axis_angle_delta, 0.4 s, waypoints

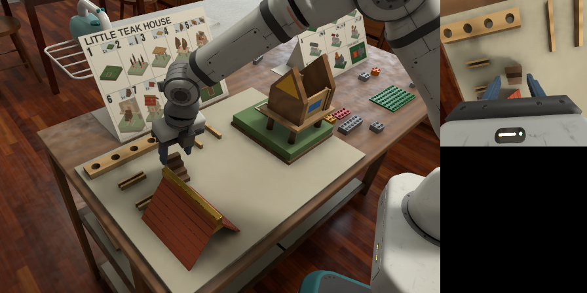R 662 89 90, 17 -10 -98, -52 -85 0, 56. Base. Camera 346 620 651, 27 -71 -66, -92 -40 5

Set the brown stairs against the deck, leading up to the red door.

position: 0.0 -0.1 -5.6; rotation: -0.15 0.91 -0.38 0.1
base: 0.0 0.0 0.0
